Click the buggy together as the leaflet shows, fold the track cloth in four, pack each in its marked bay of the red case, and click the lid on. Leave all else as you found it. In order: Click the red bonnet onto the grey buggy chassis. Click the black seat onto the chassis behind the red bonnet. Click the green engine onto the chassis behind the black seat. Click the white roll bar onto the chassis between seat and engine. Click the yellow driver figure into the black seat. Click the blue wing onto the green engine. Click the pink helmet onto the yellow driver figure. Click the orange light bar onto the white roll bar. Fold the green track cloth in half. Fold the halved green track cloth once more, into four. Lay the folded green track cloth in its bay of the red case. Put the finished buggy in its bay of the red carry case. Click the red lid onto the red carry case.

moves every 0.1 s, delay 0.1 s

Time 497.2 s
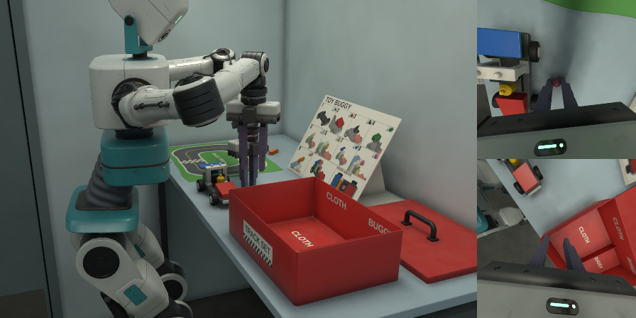C518 R507606556500600500595500469036e478548488 L506649625500600500581500558021e486554693

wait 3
L500495500
L500488500
L500477500500501500500
L499468500500503500500
L495461498500506501500
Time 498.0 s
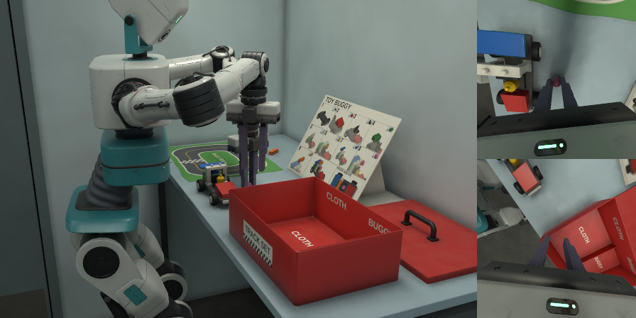C518 R507606556500600500595500469036e478548488 L506642625501600500582500557021e485549694

L488460496500509501500
L475471490500510500500
L464486485500510500500e498484492
L462496484500509501500e501490488
L466499486500507501500
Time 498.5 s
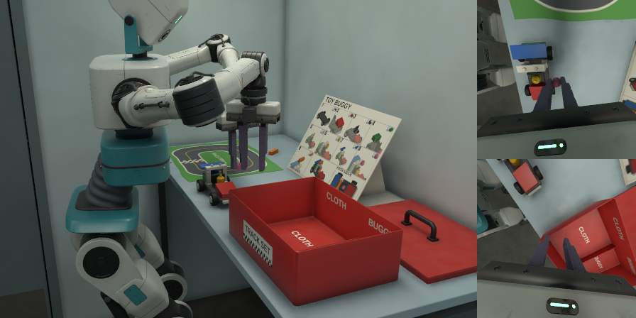C518 R507606556500600500595500469036e478548488 L494627621501600500591499542021e483540692

L475500490500504501500
L485501494
L493501497
hold
hold
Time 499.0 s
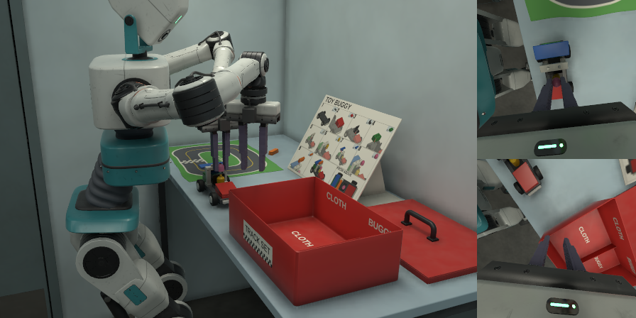C518 R507606556500600500595500469036e478548488 L484627617500600500593500538021e484539689

hold
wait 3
L500502500
L501504499
L501506499500501499500
L500507499
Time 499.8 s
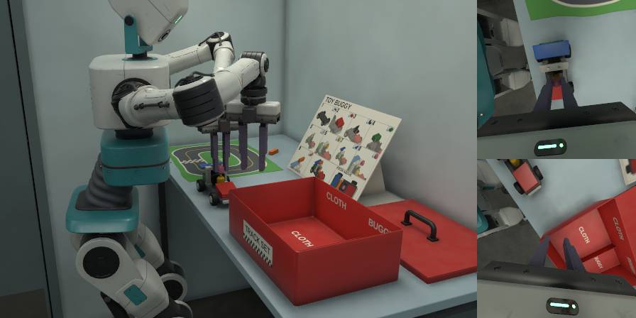C518 R507606556500600500595500469036e478548488 L484629617500600500593500537021e484540689

L500507499
L500507500
L500506501
L500507500
L500508500
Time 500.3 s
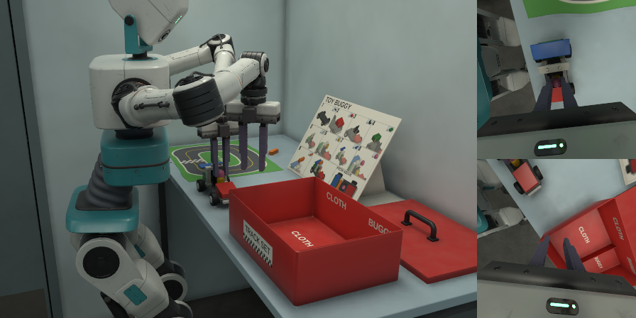C518 R507606556500600500595500469036e478548488 L484632616501600500593500537021e485541688

L500511500
L500514501
L500516501
hold
hold
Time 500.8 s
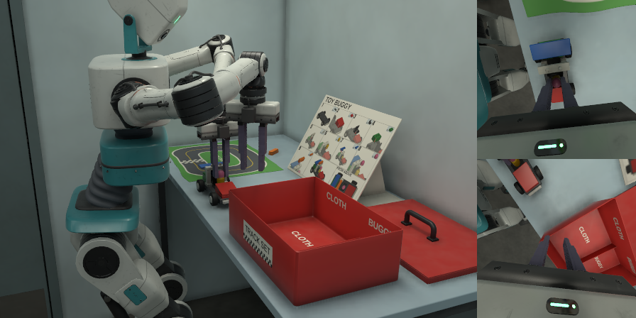C518 R507606556500600500595500469036e478548488 L484633616501600499593499537021e485542688

hold
L500506501
L500501501501500501514
L500500500
hold
hold
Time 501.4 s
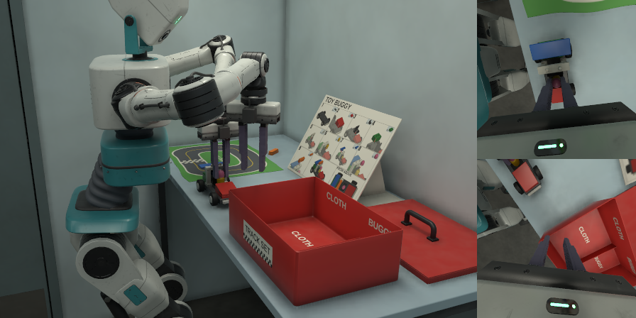C518 R507606556500600500595500469036e478548488 L484633616500600500593500537023e485542688

hold
hold
hold
hold
L500493500500499500500
L500485501
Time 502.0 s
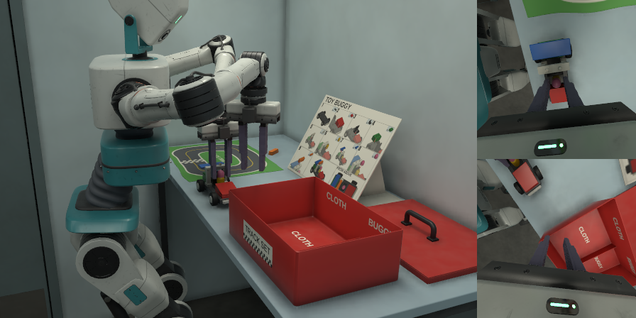C518 R507606556500600500595500469036e478548488 L484632616500600500593500537035e485542688

L501473503500498500500
L504465508500496500540
L510472524500495500540
L516485539500495500540
L519495547500494500540e479500542
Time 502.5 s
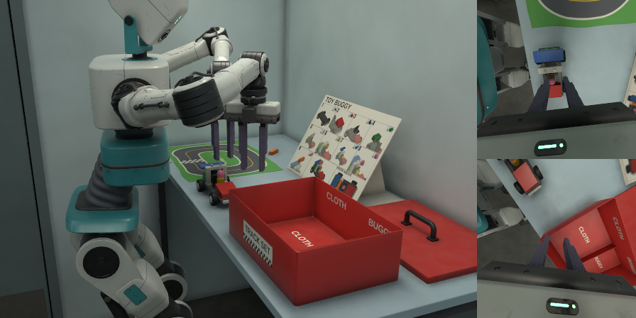C518 R507606556500600500595500469036e478548488 L488618626501600500590500544048e479536700

L519499549500493500528e478503539
L519500549500493500500e477506537
L520501549501492500500e478508533
L520501549501492500500e478507528
L520500549501492500500e478506525
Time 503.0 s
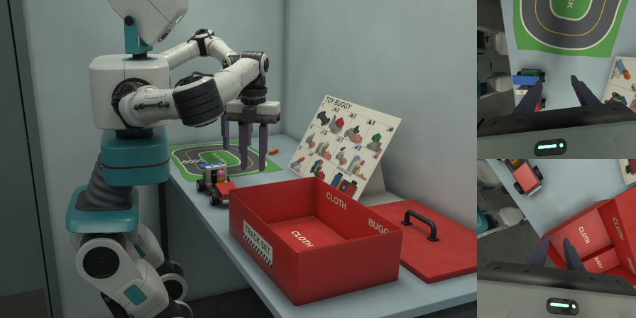C518 R507606556500600500595500469036e478548488 L500618653500600499583500556076e466539720

L520500549500492500500e479508522
L520500549500492500500e480507519
L520501549501491500500
L520500548501491500500
L520500548501492500500
